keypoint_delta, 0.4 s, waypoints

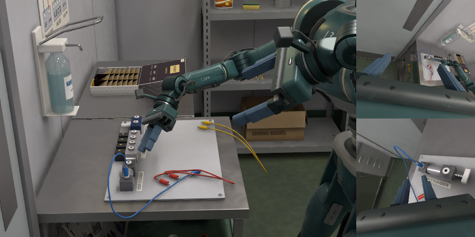R -108 683 1398, -40 60 -69, -52 48 71, 28. L 109 348 909, -75 53 40, 22 -37 90, 110. Base. Camera 795, -1 39 92, 100 3 0

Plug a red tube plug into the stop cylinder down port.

R488470486530536517572548525 L500500500 B500500500
